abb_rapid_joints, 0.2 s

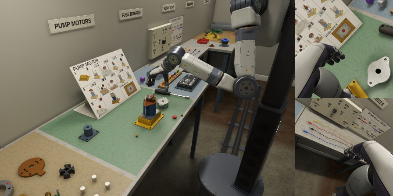R joints -47 65 93 129 93 -98 14, 305 -469 496, 0 0 -100, 100 0 0, 96, tips 15 -12 123, 21 106 124, 4 106 125, -13 107 122, -28 104 102. L joints -20 13 35 124 38 -77 -21, 357 414 149, 1 0 -100, -100 2 -1, 86, tips 15 4 124, 21 -97 125, 4 -98 125, -12 -98 122, -28 -98 106. Torso joints 901. Camera -264 1165 608, 60 -64 -48, -73 -69 0
T_ROB_R: MoveAbsJ [-47.0,65.3,92.8,128.6,93.2,-98.0,14.1], vmax, fine, tool0;
T_ROB_R: g_MoveTo 96.0;
T_ROB_R: Set_thumb [14.9,-12.0,123.1];
T_ROB_R: Set_index [21.1,105.7,124.2];
T_ROB_R: Set_middle [3.9,106.3,125.3];
T_ROB_R: Set_ring [-12.6,106.7,121.6];
T_ROB_R: Set_little [-28.1,104.4,102.2];
T_ROB_L: MoveAbsJ [-20.3,13.5,35.2,124.2,38.1,-77.4,-21.1], vmax, fine, tool0;
T_ROB_L: g_MoveTo 86.0;
T_ROB_L: Set_thumb [15.3,3.7,124.3];
T_ROB_L: Set_index [21.0,-97.1,125.4];
T_ROB_L: Set_middle [4.1,-97.6,125.1];
T_ROB_L: Set_ring [-12.4,-98.3,121.8];
T_ROB_L: Set_little [-28.0,-98.2,105.6];
Set_torso [900.5];

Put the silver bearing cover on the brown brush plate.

T_ROB_R: MoveAbsJ [-46.9,65.4,93.0,128.6,93.3,-98.2,14.2], vmax, fine, tool0;
T_ROB_L: MoveAbsJ [-20.8,8.6,29.4,126.3,24.8,-73.5,-9.4], vmax, fine, tool0;
T_ROB_L: g_MoveTo 85.7;
T_ROB_L: Set_thumb [15.2,3.5,125.1];
T_ROB_L: Set_index [21.1,-97.3,125.2];
T_ROB_L: Set_middle [4.1,-97.4,125.1];
T_ROB_L: Set_ring [-12.4,-98.1,121.8];
Set_torso [899.5];
